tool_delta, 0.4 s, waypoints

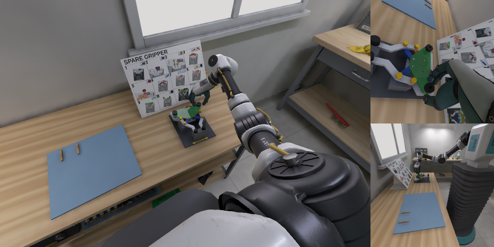R 73 604 575, 0 100 0, -100 0 -3, 30, tips 15 24 125, 24 69 126, 6 70 125, -10 40 66, -22 39 59. Base. Head -31 53. Camera 1493, 0 80 59, 100 0 0

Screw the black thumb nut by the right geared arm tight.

R500502502499500461486t500506500i500496500m500491501r500500500l500500500 B500500500 E500500
